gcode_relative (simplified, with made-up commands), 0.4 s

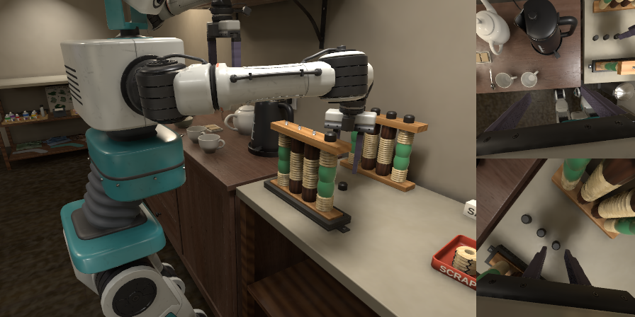R 571 -235 71, -1 0 -100, 50 -87 0, 46. L 400 141 314, 0 0 -100, 0 -100 0, 128. Base. Camera -153 -771 443, 51 78 -37, 83 -56 -2

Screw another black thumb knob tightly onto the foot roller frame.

T1 G91 G1 X1.6 Y0.7 Z-21.0 A0.0 B0.1 C3.8 S45.7
